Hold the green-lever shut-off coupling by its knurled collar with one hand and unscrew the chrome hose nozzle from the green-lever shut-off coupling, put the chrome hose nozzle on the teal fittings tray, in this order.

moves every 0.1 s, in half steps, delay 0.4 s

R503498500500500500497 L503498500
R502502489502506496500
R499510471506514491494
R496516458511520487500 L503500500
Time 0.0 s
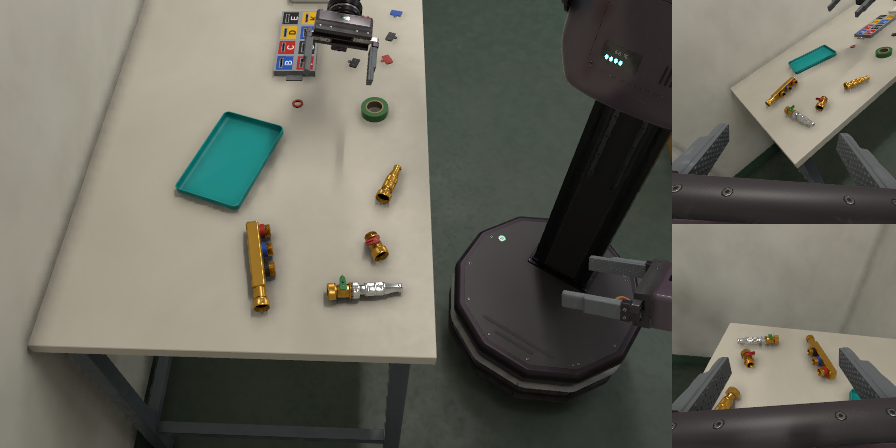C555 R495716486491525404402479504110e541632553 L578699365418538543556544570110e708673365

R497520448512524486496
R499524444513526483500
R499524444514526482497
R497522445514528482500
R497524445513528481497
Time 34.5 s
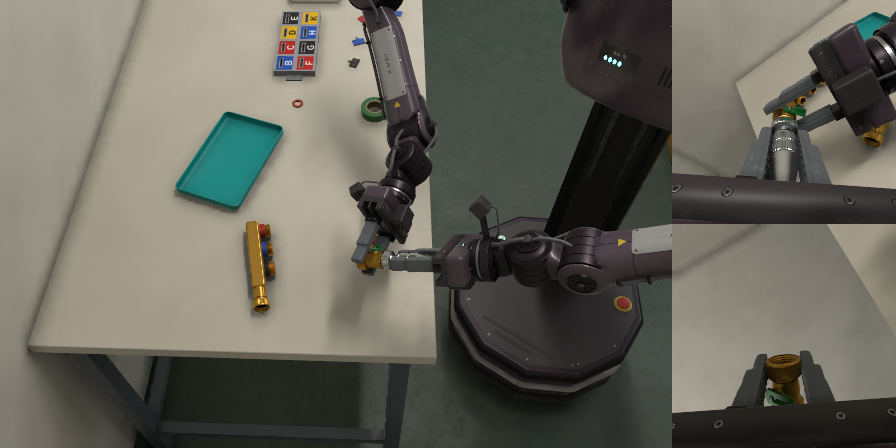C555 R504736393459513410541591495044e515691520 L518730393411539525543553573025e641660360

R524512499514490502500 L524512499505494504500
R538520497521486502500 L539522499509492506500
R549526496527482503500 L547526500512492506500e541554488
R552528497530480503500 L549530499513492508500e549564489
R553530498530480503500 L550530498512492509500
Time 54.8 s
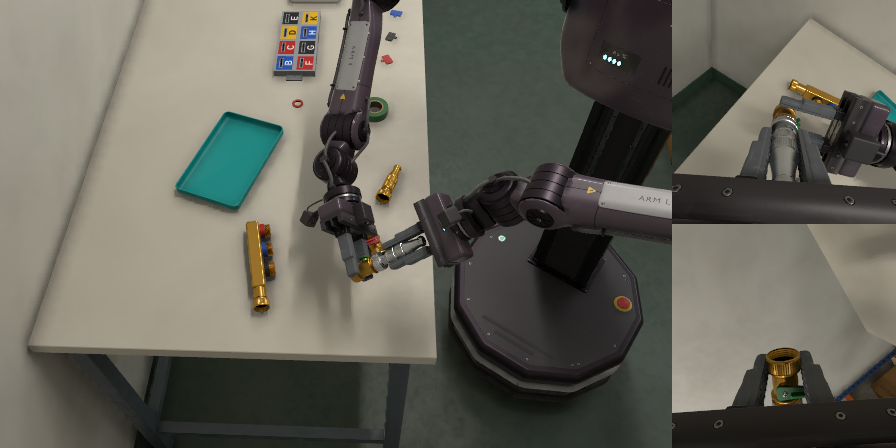C555 R504743393519516403556580524031e515689521 L516734397420559492460457581024e636673363

L501494502584438510500
L502494503583438511500
L502494503583440511500
L501494502583440511500
L503494500583440511500
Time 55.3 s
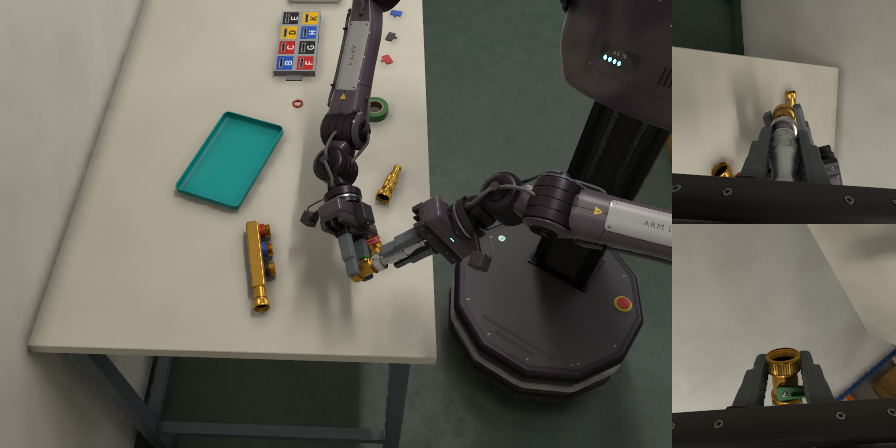C555 R504743393519516403556580524031e515689521 L516734396420559491441420493024e642693367

L503492500583440511500
L503492500583440511500e503556552
L501492502580438511500e503552558
L503492500580438511500e502552568
L503492500583438511500e502548573
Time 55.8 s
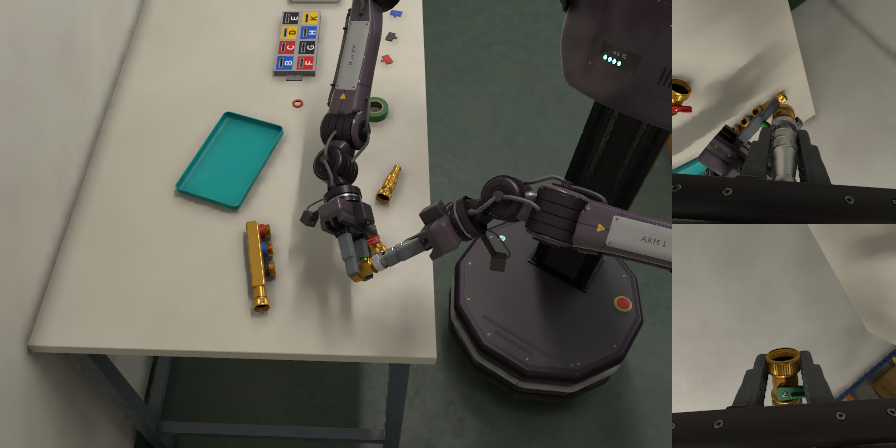C555 R504743393519515403556580524031e515689521 L516734396420560492477457412024e645712379

L503494500583440511500
L503492500581440512500
L504492502580438511500
L506494501581440510500e490518571
L506494501581440510500e493508538
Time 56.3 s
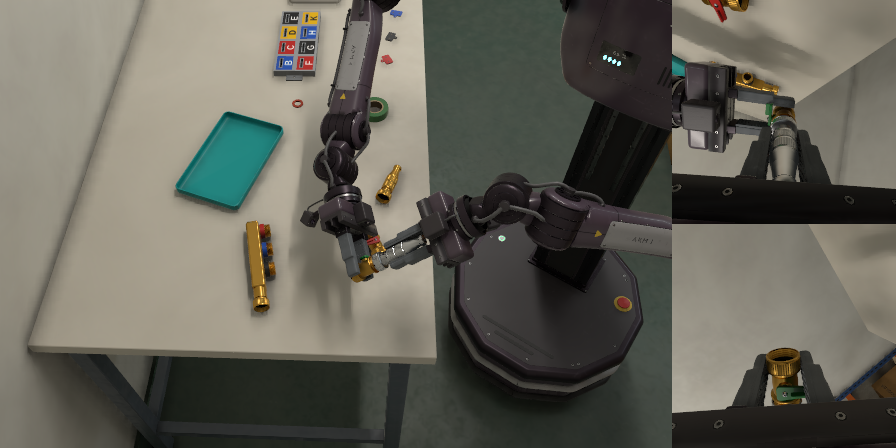C555 R504743392519515403556579524031e515689521 L516733397420560492535534413024e646726399

L504494499580440511500e497502510
L504494499580440511500e500500500
L506494501583438511500e500498500
L504492502583438511500e500500500
R500500503 L504492502575444512500e500500500
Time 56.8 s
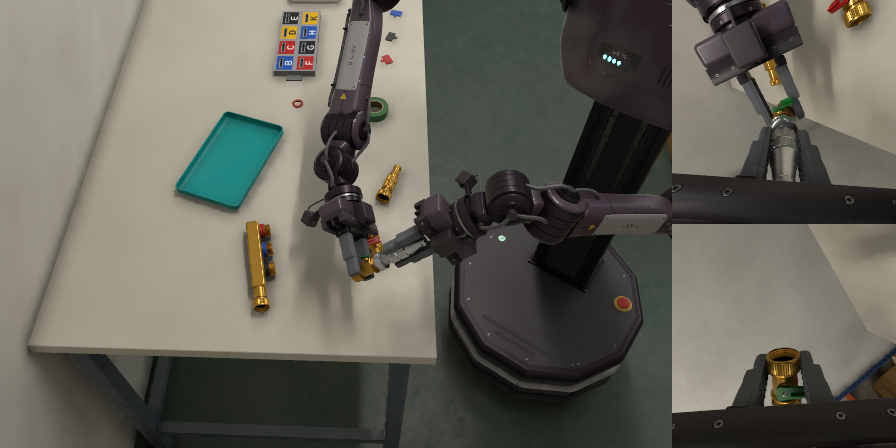C555 R504743393519515403556580524031e515689521 L516733397420560491560578483024e644731413

L504492502546466509500e500500497
hold
L506494501501498504500
hold
hold
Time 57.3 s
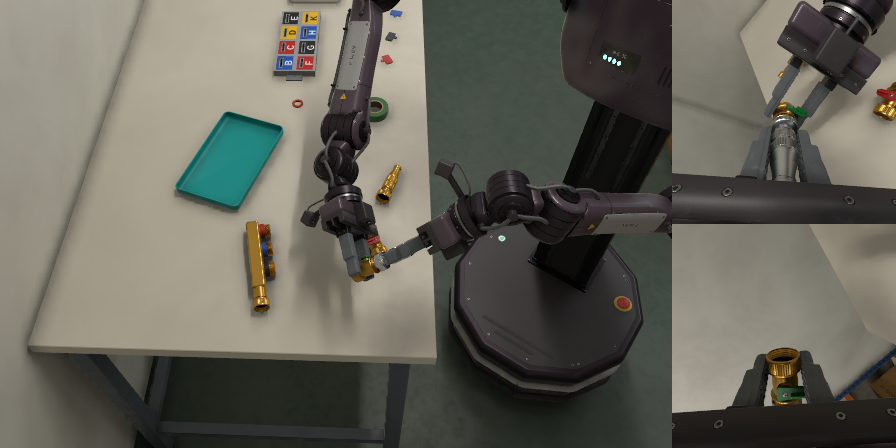C555 R504743393519515403555580524031e515689521 L517733397420560492538560570024e644731414

L504494502500500503513
hold
hold
hold
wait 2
L503500500494504499500
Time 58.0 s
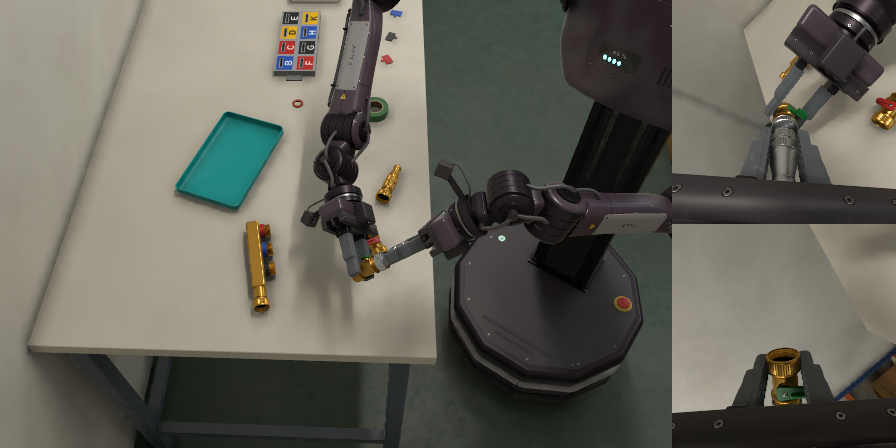C555 R504743393519516403555580524031e515689521 L517733397420559491537560571029e644731414

L503500500462526496500
L503500500430550492500
L503500498417560491500
L503498498414564491500e501458407
L503498500416564490500
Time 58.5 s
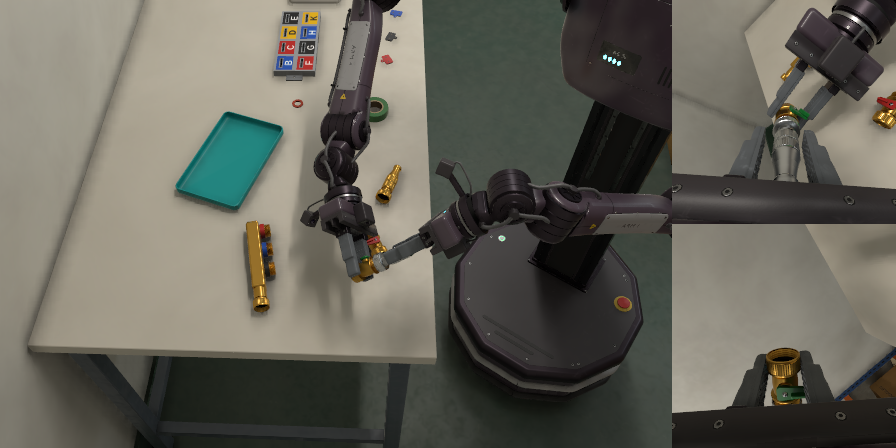C555 R504743393519516403555580524031e515689521 L517732397420559491543568559037e645730410

L503500500416562490500
L504500502416562490500
L503498500417562491500e489436431
L503498500417562491500
L503498500416562490500
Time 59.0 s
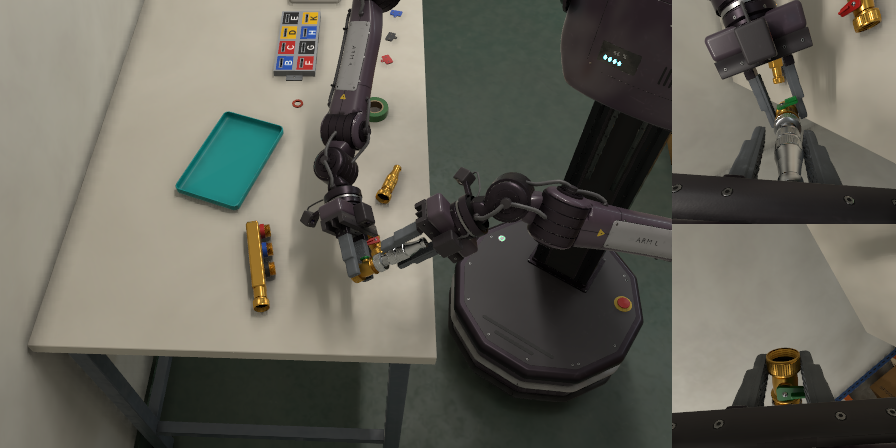C555 R504743393519516403555580524031e515689521 L516733397420559491557573462037e646719387

L503498500416562490500
L503498500416562490500
L503498500414562491500e481426467
L501498502415562493500
L503498500417562491500
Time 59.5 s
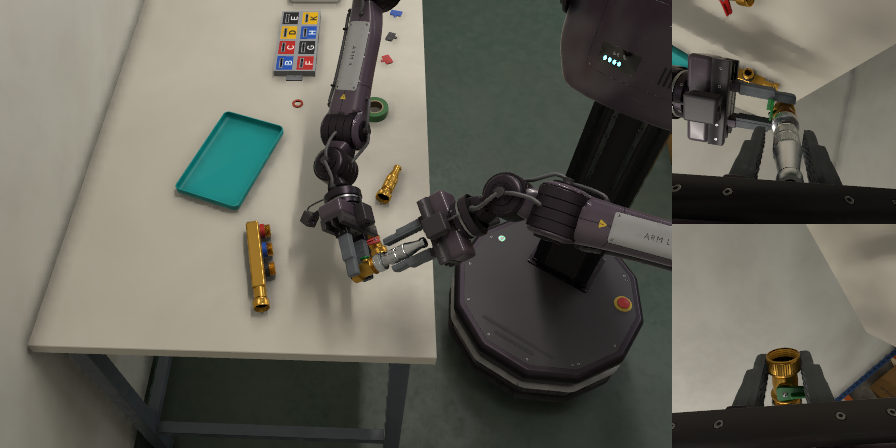C555 R504743393519516403555580524031e515689522 L516733397420559491522515404037e644705373

L504498502416562490500
L504498502416562490500e472424493
L501498502416562490500
L503498500414562491500
L503498500414562491500
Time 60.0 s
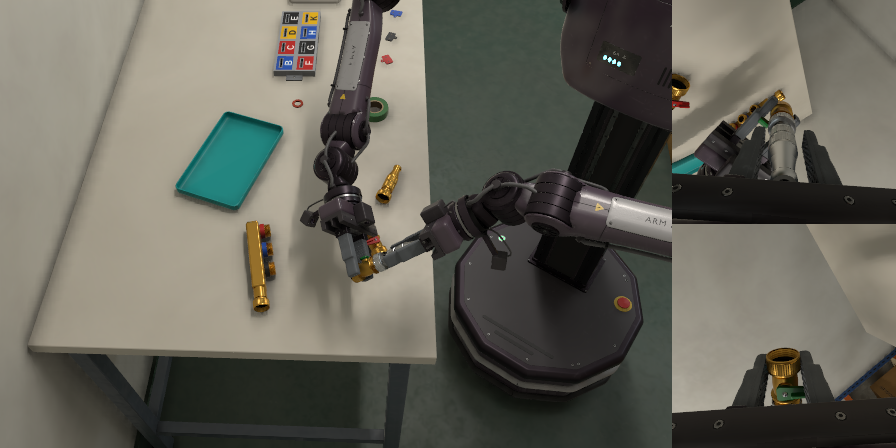C555 R504743393519516403555580524031e515689521 L516733396419559491459435436037e639681363

L503496500417562491500e469424515
L503498500416562490500
L503498500414562491500
L501498502415562493500
L503498500416562490500
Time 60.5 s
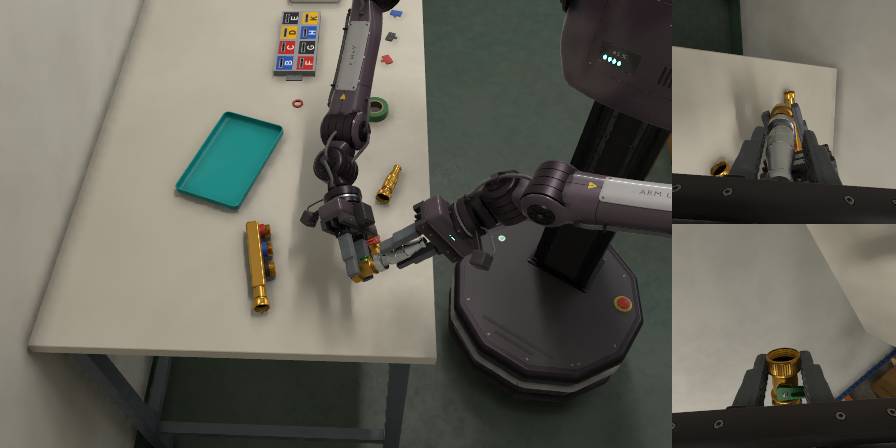C555 R504744393519516403555580524031e515689521 L516733397419559491442425533037e632660364

L504498499416562490500e477458529
L503498500415562493500e492492509
L503500500414562491500e497506500
L503498500414562491500e497508500
L503498500414562491500e499508498
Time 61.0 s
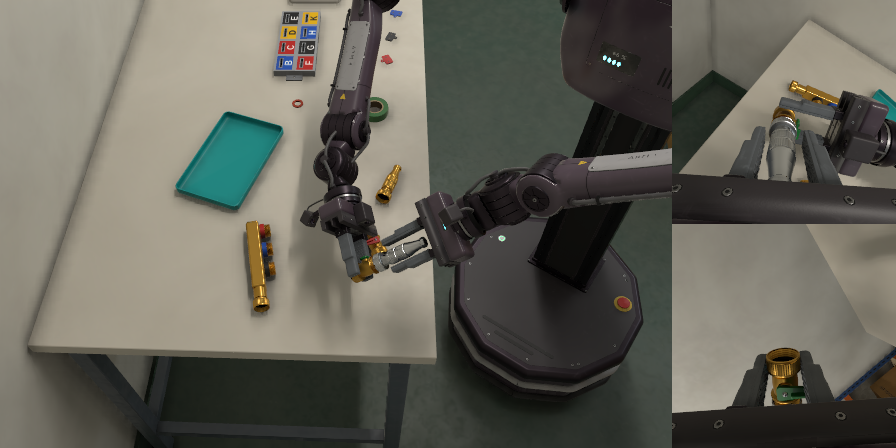C555 R504743393519516403555580524031e515689522 L516733396420559491481489598037e624643373

L503498500416562490500e498502501
L503498500421558491500e493496508
L503498500452536495500
L502498503484512499500
hold
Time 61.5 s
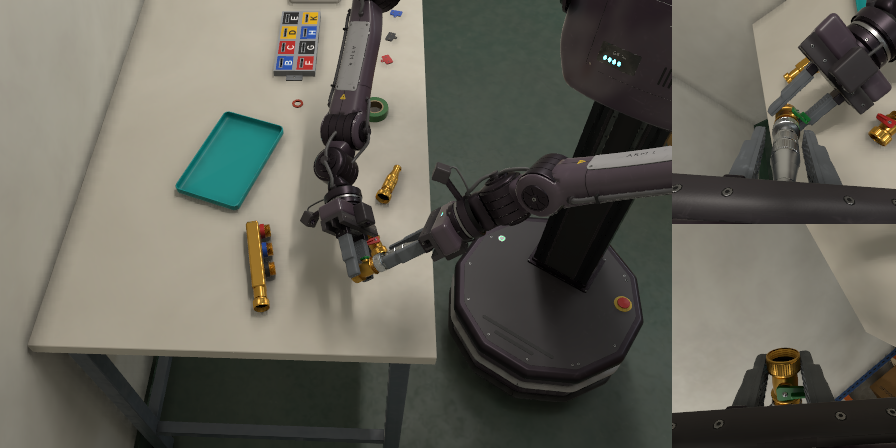C555 R504743393519516403555580524031e515689521 L516733396420559491538563568037e624643373

L504498499500500500463
hold
hold
hold
hold
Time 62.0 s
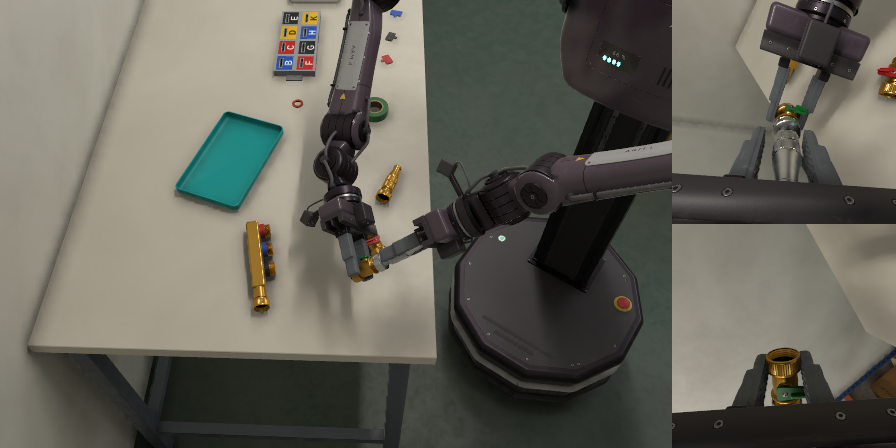C555 R504743393519516403555580524031e515689522 L516733397420559491549574545037e623642374

hold
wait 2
Le492494509
Le478472531
L501496502e469458550
Le467460556
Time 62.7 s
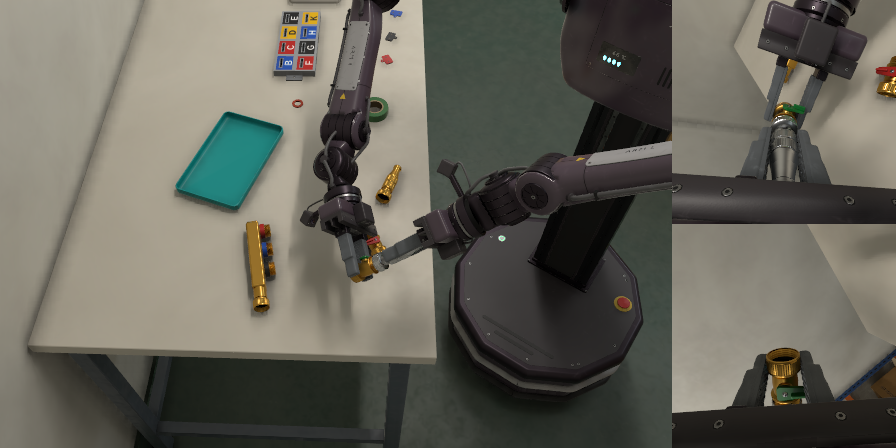C555 R504743392519516403555580524031e515689522 L516734397420559492550574545024e623642374

Le466462562
L502496499e467466566
L502496499502498503500e476480552
L502496499529478506500e501510492
L502496499563452508500
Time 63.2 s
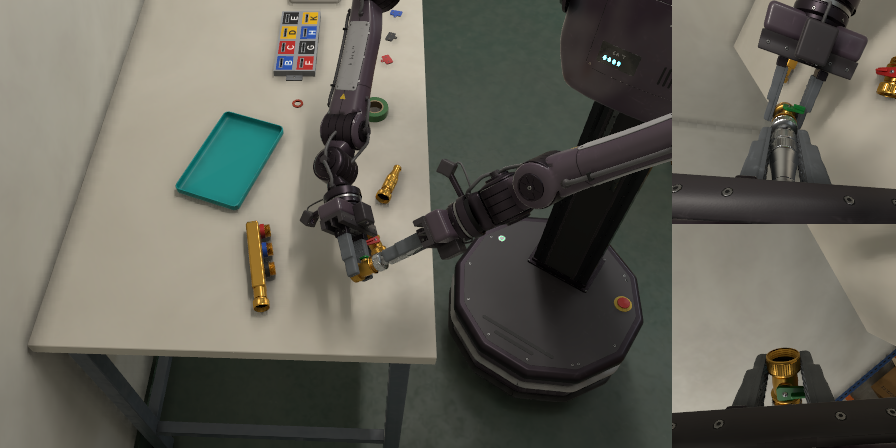C555 R504743393519516403555580523031e515689521 L516733397420559492550574546024e617631386

L502496496583438511500
L503496498585436512500
L502496499585436512500
L501496502585436512500
L501496502585436512500
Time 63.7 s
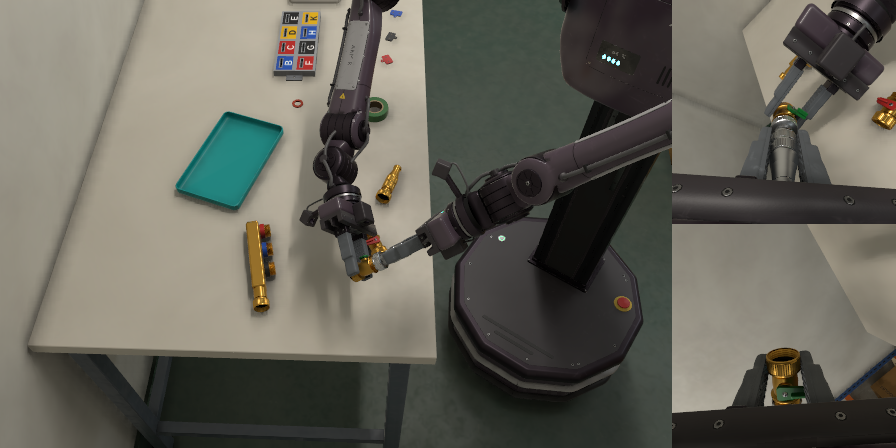C555 R504743393519516403555580524031e515689521 L516734397420560492528548583024e619634382

L502496499585436512500e527570463
L502496499585436512500
L503496500585436512500
L503496500585436512500
L503496500585438512500
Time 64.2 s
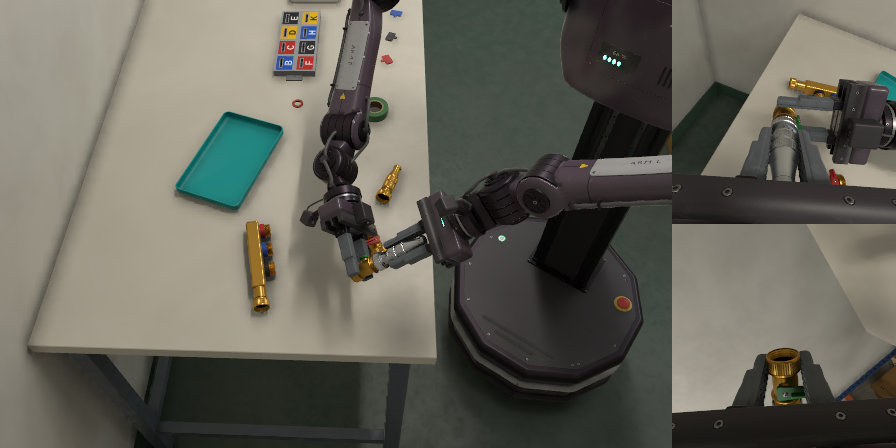C555 R504743393519516403555580524031e515689522 L516733397420559492474478594024e626648370

L503496500585438512500e524574495
L502496503585438512500
L502494503585438512500
L502494503585438512500e518572511
L501494502585438512500
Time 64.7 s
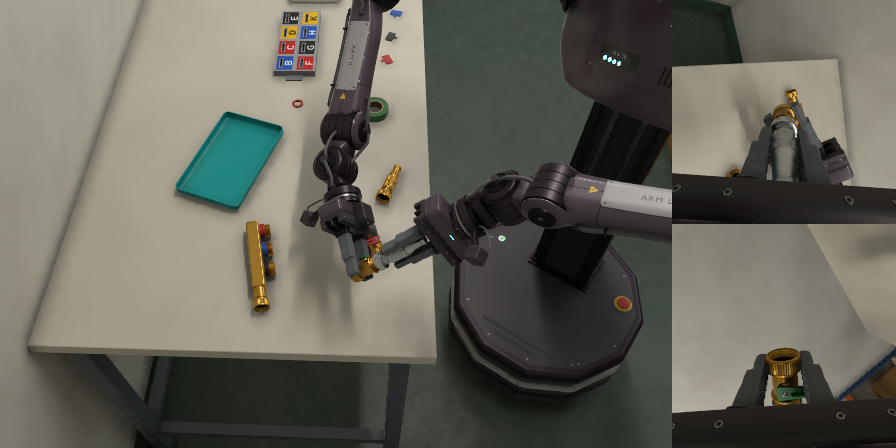C555 R504743393519516403555580524031e515689522 L516733396420559491440420509024e636672363

L501492502585438512500
L503492500585438512500
L502492503585436512500e514568532
L502492503585436512500e511564539
L501492502585436512500e511566546
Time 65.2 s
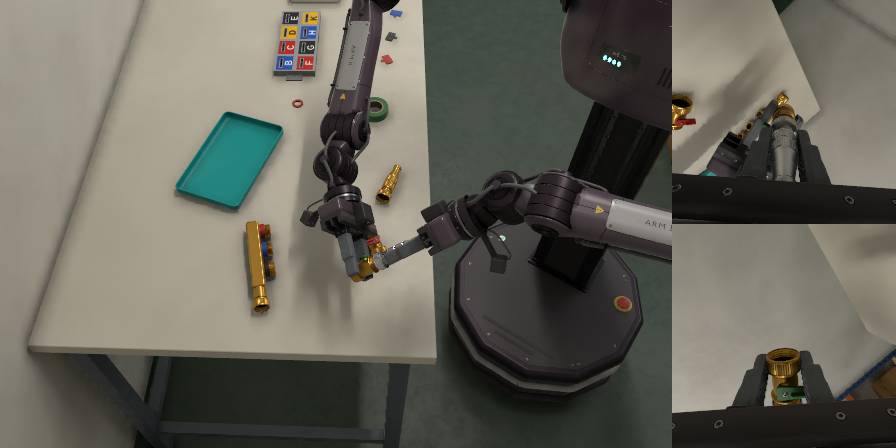C555 R504743393519515403556580524031e515689522 L517733396420560491470448420024e642693366

L503492500585438512500e511566552
L503494500584438513500e508562558
L503492500584436513500
L503492500584436510500
L503494500584438510500
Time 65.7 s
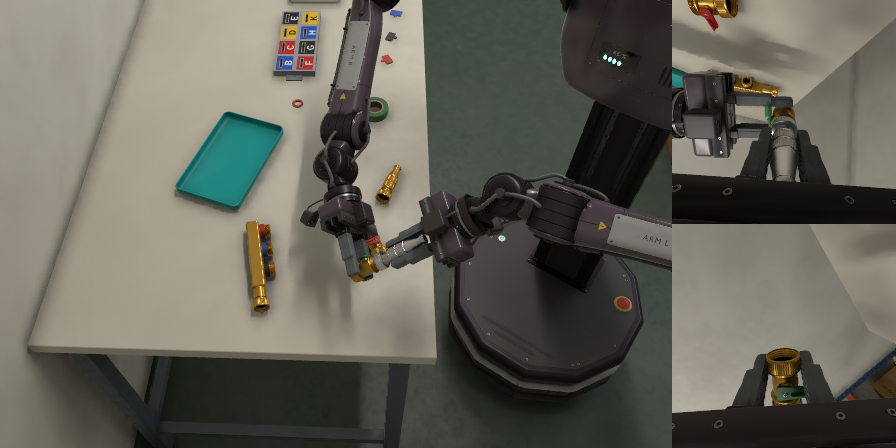C555 R504743392519515403556579523031e515689521 L517733397420560492530527408024e645712378

L504494502583438511500e498542578
L506494501583438511500
L504492499584438513500
L504496502584438510500e492516568
L505500504580440508500e494506529
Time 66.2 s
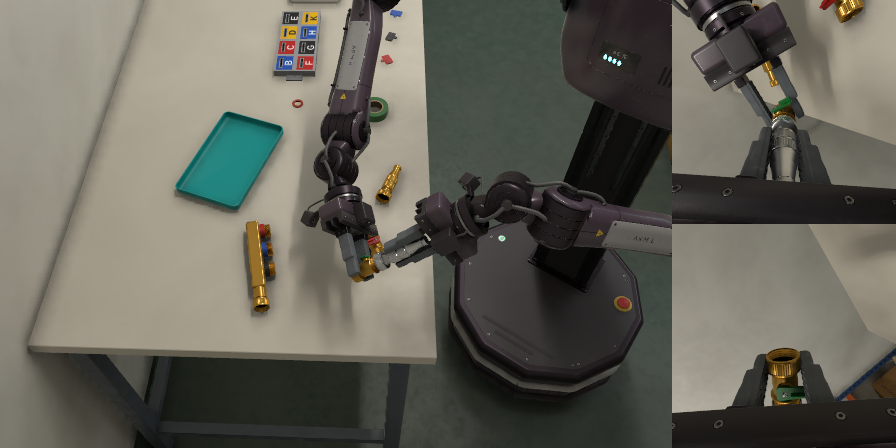C555 R504743392519515403556580524031e515689521 L517733397420560491560579486024e646727400

L503498500554460505500e496500505
L503498500521484502500
hold
hold
L504498502498502501500
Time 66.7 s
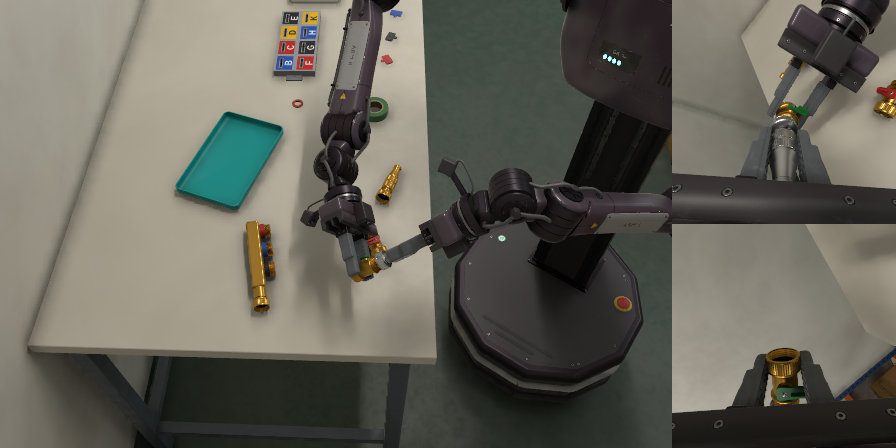C555 R504743393519516403555580524031e515689521 L517732397420559491538561569024e645731414

hold
L508496501
L517488503
R503498500501500502500 L525480504
R501502502508498504500 L530476503
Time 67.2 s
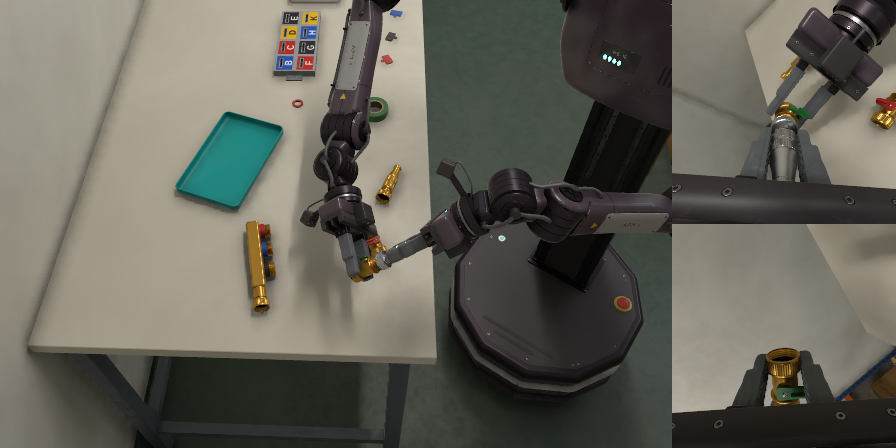C555 R504743393519516403555580524031e515689521 L517732397420559491537560571024e645731414

R500504503516494508500 L527480503487508499500
R498506504521492512500 L516488501456532495500
R495510504525492514500 L506496501430552492500
R494512505531492515500 L502500499422558492500e505474409
R493512508532490516500 L504500499435548493500
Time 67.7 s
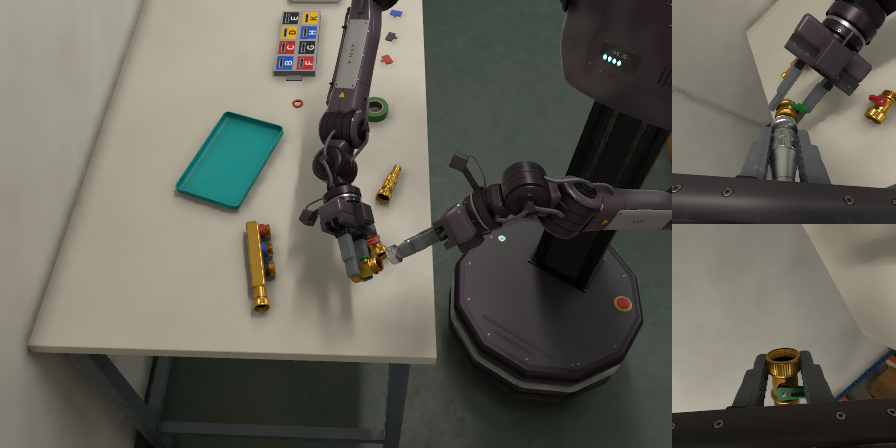C555 R504744393520522405552580530031e514687521 L523728397419559491538563567024e648732416

R493510508532488516500 L504498499468524496500
R494510509531490515500 L502496503492508499500
R494510509532490516500
R493510508532490516500
R492510506532490516500 L504498499
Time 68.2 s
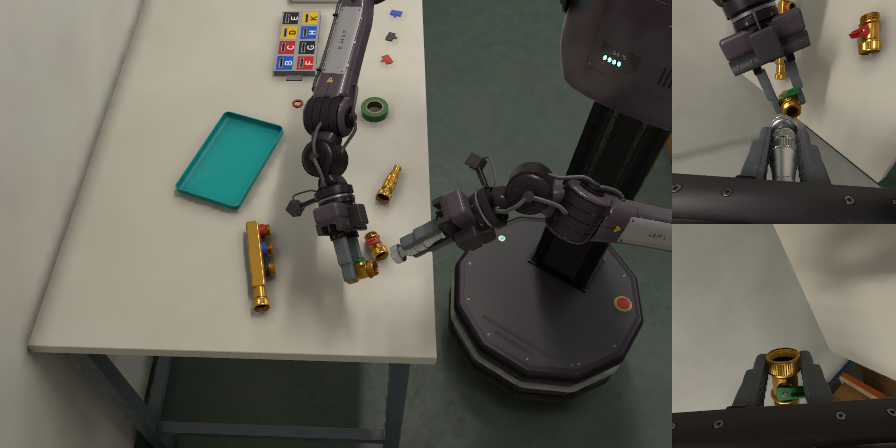C555 R501748394523551417537574556031e511682518 L523728397420559491559581504024e650727398

R490510507532490516500
R492510509532490516500
R493510510532490516500
R491508512532490516500e490486433
R490510510532490516500e494482430
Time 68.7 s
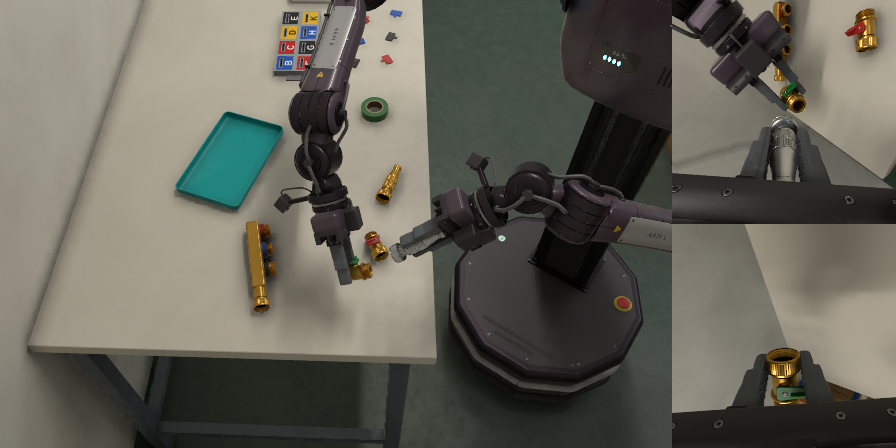C555 R498751396521574436522561577031e509679511 L523728397420559491559581503024e649727398

R490510510532490516500
R490512510532490516500
R490516510532490516500
R492522509532490516500
R492530509531490515500
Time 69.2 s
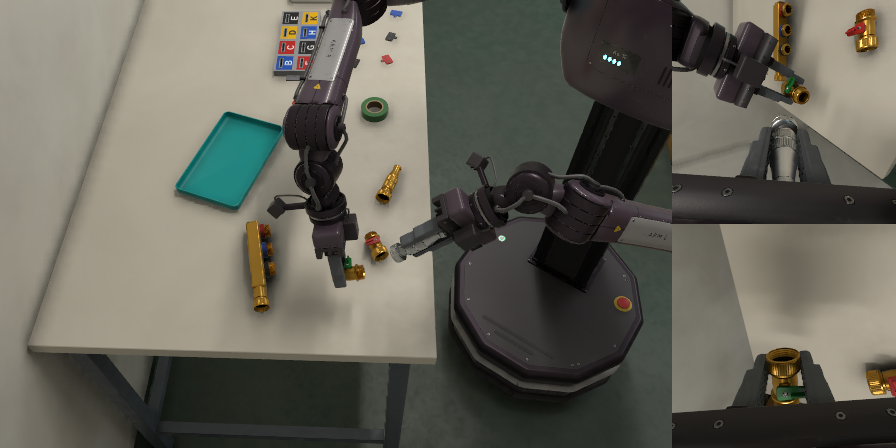C555 R495755399512593466504533594031e507675492 L523728397420559491559581503024e650727398

R492540509525492514500
R498554507513496508500
R502556503504500502500
R502546503501500502500
R503528500
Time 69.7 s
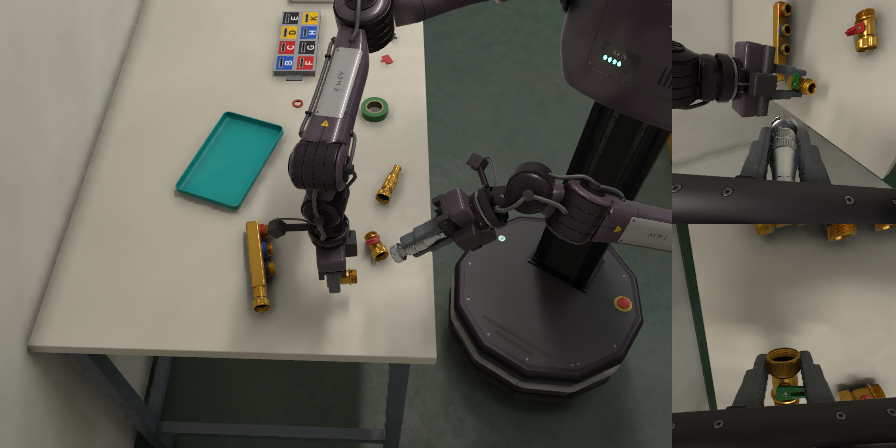C555 R492762401501600493493507599031e509674476 L523728397420559491559581503024e650727398

R504512502
hold
hold
hold
hold
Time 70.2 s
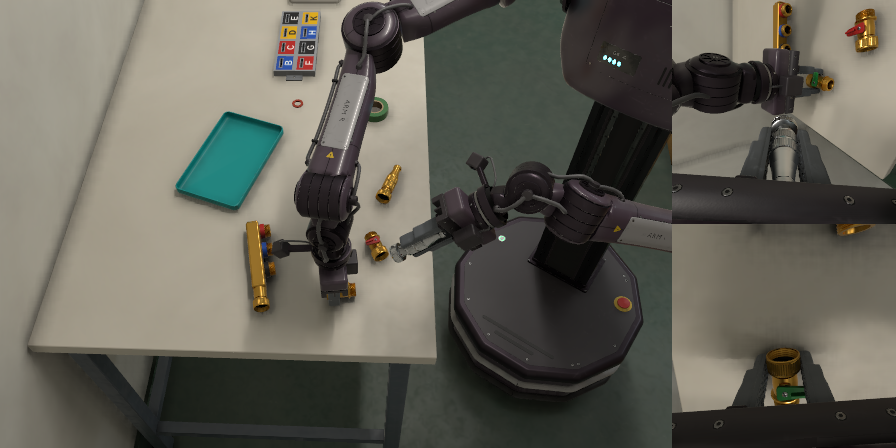C555 R491774402498600497492503600031e512679470 L523728397420559491559581503024e650727398

hold
L504498502
hold
hold
R503500500500500500524
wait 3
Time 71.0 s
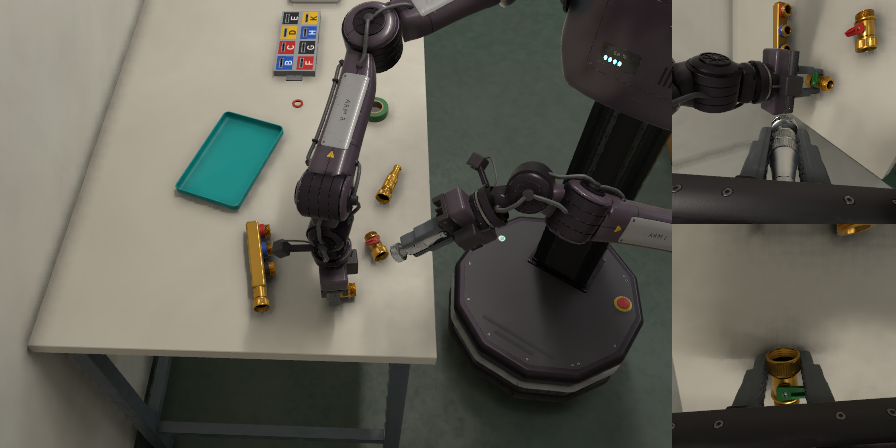C555 R491774402498600497492503600031e512679470 L524728397420559491559581503024e650727398

hold
R504496502
R504494502 L503498500
R504478502 L497504500492504503500
R504456502 L490510497484510505500
R507436502494502499500 L485516493478514507500
